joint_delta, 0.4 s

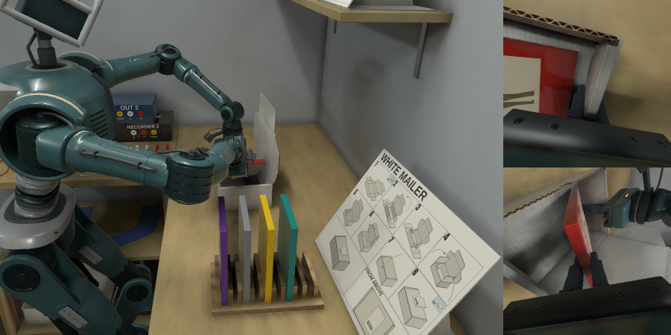R joints 83 31 -100 101 -114 24 -86, 512 54 119, 36 73 -57, 1 61 79, 14. L joints 98 37 -123 88 98 -62 47, 502 219 19, 0 0 -100, 1 100 0, 9. Torso joints 385. Base. Camera 294 -1061 664, 19 88 -44, 98 -20 2

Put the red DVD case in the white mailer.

R515478494493499541506529 L499501501499502500498497 B500500500
